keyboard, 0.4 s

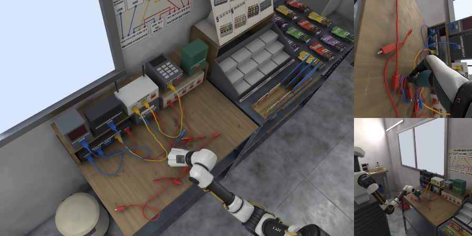R 44 1121 443, -3 87 49, -100 1 -8, 0, tips 15 39 126, 17 53 126, 6 44 63, -10 41 57, -21 41 51. Base. Camera 1967, 4 86 51, 100 -5 0

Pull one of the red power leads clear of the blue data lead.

> r7 w1 ring 0 1 -1 little 0 1 -1
